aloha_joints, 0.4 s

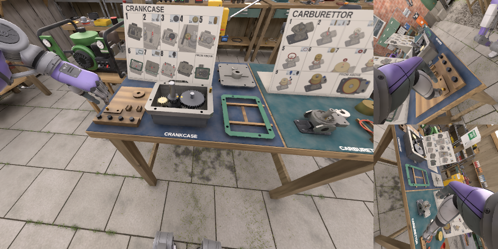R joints 80 137 -31 129 -47 46 137, 348 -386 242, 27 -32 -91, 76 65 0, 96, tips 15 -12 123, 21 106 124, 4 106 125, -13 107 122. L joints 88 75 -46 90 116 -81 -80, 490 358 57, 21 -1 -98, -5 100 -2, 10, tips 15 -30 124, 15 -65 126, 6 -44 74, -10 -40 66. Torso joints 341. Base. Camera 186 10 352, 63 8 -77, 13 -99 0
[1.537, 1.309, -0.802, 1.568, 2.023, -1.414, -1.396, 0.10, 0.015, -0.030, 0.124, 0.015, -0.065, 0.126, 0.006, -0.044, 0.074, -0.010, -0.040, 0.066, 1.402, 2.396, -0.547, 2.250, -0.827, 0.810, 2.398, 1.00, 0.015, -0.012, 0.123, 0.021, 0.106, 0.124, 0.004, 0.106, 0.125, -0.013, 0.107, 0.122, 0.341, 0.000, 0.000, 0.000]

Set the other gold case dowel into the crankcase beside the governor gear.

[1.485, 1.311, -0.811, 1.570, 2.024, -1.370, -1.438, 0.10, 0.015, -0.029, 0.124, 0.015, -0.065, 0.126, 0.006, -0.044, 0.074, -0.010, -0.040, 0.065, 1.402, 2.396, -0.547, 2.250, -0.827, 0.810, 2.398, 1.00, 0.015, -0.012, 0.123, 0.021, 0.106, 0.124, 0.004, 0.106, 0.125, -0.013, 0.107, 0.122, 0.341, 0.000, 0.000, 0.000]
